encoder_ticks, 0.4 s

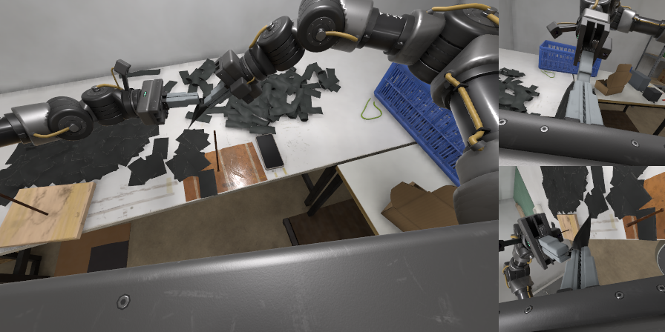R joints 90 26 -86 102 -42 12 -8, 524 42 312, 0 79 -61, 0 -61 -79, 2. L joints 80 48 -104 103 12 35 -103, 527 81 323, 0 -100 0, -100 0 0, 1. Torso joints 734. Base. Camera 117 -7 664, 51 -6 -86, -12 -99 0
3073,2345,1069,3210,1565,2181,1957,2,2963,2590,864,3217,2180,2447,872,1,734,0,0,2048

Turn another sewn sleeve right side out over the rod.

2946,2421,1103,3224,1736,2219,1871,0,2956,2585,862,3212,2183,2448,866,0,735,0,0,2048
